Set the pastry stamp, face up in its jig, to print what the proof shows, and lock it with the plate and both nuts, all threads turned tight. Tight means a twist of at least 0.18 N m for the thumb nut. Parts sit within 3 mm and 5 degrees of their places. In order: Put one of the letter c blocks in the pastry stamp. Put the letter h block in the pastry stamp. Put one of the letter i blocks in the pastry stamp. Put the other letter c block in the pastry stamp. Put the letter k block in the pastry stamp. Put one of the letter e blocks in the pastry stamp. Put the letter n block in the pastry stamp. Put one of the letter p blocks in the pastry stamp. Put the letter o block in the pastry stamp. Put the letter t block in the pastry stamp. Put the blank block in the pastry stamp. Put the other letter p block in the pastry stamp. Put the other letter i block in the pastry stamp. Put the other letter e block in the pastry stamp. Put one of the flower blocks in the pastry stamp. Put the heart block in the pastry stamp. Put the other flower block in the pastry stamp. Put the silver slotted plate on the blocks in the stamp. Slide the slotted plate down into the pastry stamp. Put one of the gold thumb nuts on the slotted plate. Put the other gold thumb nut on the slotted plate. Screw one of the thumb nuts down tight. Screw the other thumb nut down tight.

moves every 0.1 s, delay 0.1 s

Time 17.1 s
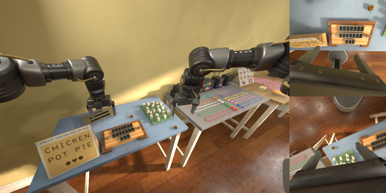C532 R551592351500600500402500481110e602510318 L439600355500600500598500519110e408519303

hold
B505500498
B516500491
B532500483
B545499476
R501504507 B552499472
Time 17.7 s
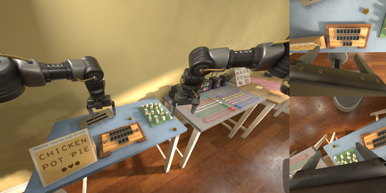C532 R551591351500600501402500481110e602510320 L439600356500600501598500519110e408519305

L501503505 B554499472
B548499476
B537499480
B522500488
R499497495 B510500500
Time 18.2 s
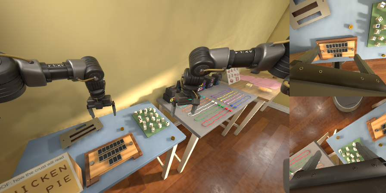C533 R551592350500600499402500481110e602509316 L439601355500600499598500519110e408519302

L499497495 B511500515
B521500533
L496502502 B534501550
R495503508 B543502562
L495505507 B548503567
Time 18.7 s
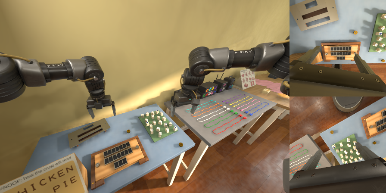C532 R551592351500600500402500481110e601510319 L438600356500600500598500519110e407519304

B547503566
R499498496 B543502561
L500497494 B534501548
B524501534
R504499497 L504498498 B512500517
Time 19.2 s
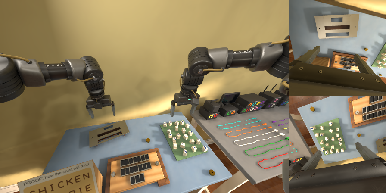C532 R551592351500600500402500481110e602510318 L438601355500600500598500519110e408519303

hold
R504499496 L504498497
hold
hold
R498500502
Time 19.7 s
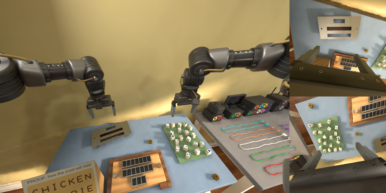C532 R551592351500600500402500481110e601510319 L439600356500600500598500519110e407519304

hold
hold
hold
hold
hold
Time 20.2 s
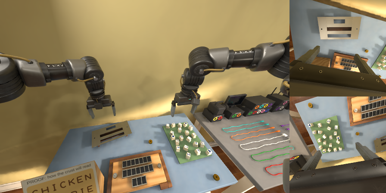C532 R551592351500600500402500481110e601510318 L439600355500600500598500519110e407519303

R499510504500488500460
R499521507500475500460
R500531510500464500460
R500536512500458500460e493515512
R500539513500453500460e491516513
